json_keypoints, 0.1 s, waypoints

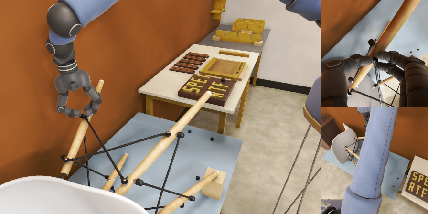R 918 -257 398, -9 -8 -99, -95 -29 11, 9, tips 0 -17 158, 15 14 160, -15 15 161. Base. Camera 686 528 889, -5 -86 -51, -100 6 0
{"arm": {"points": [929.0, -248.1, 517.0, 931.6, -253.0, 396.3, 904.3, -261.4, 399.5], "thumb": [0.0, -16.5, 158.4], "index": [15.2, 14.4, 159.7], "middle": [-15.2, 15.1, 160.6]}, "base": [0.0, 0.0, 0.000]}

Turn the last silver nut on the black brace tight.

{"arm": {"points": [923.7, -239.2, 518.2, 929.7, -241.3, 397.5, 913.4, -264.5, 400.5], "index": [15.2, 14.7, 159.9], "middle": [-15.2, 14.8, 160.4]}, "base": [0.1, 0.0, 0.001]}
